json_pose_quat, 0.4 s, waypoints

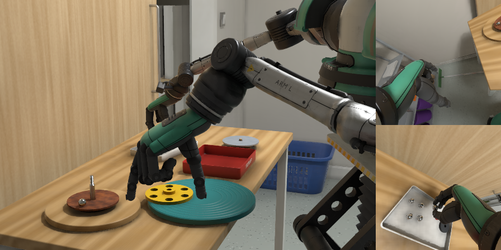R 440 -674 860, -2 0 -100, 78 -62 -1, 10, tips 15 33 124, 25 60 126, 5 57 123, -10 42 57, -22 41 52. L 421 200 1002, 0 0 -100, -100 0 0, 64, tips 15 7 124, 15 -100 125, 6 -44 74, -10 -40 66, -21 -39 60. Base. Camera 423 933 1292, -5 -97 -25, -100 5 -1
{"right": {"position": [0.440, -0.674, 0.860], "rotation": [0.003, -0.901, -0.433, 0.008], "gripper": 0.010, "thumb": [0.015, 0.033, 0.124], "index": [0.025, 0.060, 0.126], "middle": [0.005, 0.057, 0.123], "ring": [-0.010, 0.042, 0.057], "little": [-0.022, 0.041, 0.052]}, "left": {"position": [0.421, 0.200, 1.002], "rotation": [0.001, 0.708, -0.707, 0.002], "gripper": 0.064, "thumb": [0.015, 0.007, 0.124], "index": [0.015, -0.100, 0.125], "middle": [0.006, -0.044, 0.074], "ring": [-0.010, -0.040, 0.066], "little": [-0.021, -0.039, 0.060]}, "base": [0.000, 0.000, 0.000]}

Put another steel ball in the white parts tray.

{"right": {"position": [0.438, -0.675, 0.833], "rotation": [0.005, -0.899, -0.438, 0.013], "gripper": 0.000, "thumb": [0.016, 0.037, 0.123], "index": [0.023, 0.054, 0.124], "middle": [0.006, 0.058, 0.124], "ring": [-0.010, 0.042, 0.059], "little": [-0.022, 0.041, 0.053]}, "left": {"position": [0.422, 0.200, 1.002], "rotation": [0.001, 0.708, -0.706, 0.006], "thumb": [0.016, 0.007, 0.124], "index": [0.015, -0.101, 0.125], "middle": [0.006, -0.044, 0.073], "ring": [-0.010, -0.041, 0.066], "little": [-0.021, -0.039, 0.059]}}
